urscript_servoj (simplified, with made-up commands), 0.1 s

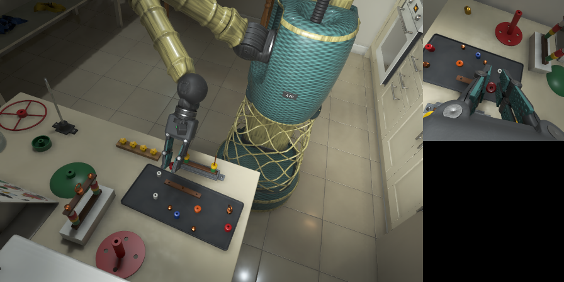R joints 148 54 31 125 75 51 72, 720 -311 126, 59 -2 -81, -4 -100 -1, 21. Torso joints 451. Base. Camera 1188 -121 818, -65 -11 -75, -29 95 11
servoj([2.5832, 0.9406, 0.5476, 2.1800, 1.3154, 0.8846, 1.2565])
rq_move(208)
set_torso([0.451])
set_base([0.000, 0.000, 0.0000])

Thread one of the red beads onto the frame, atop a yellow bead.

servoj([2.6517, 0.9643, 0.5443, 2.2528, 1.3450, 0.9275, 1.2533])
rq_move(255)
set_base([0.000, 0.000, -0.0003])
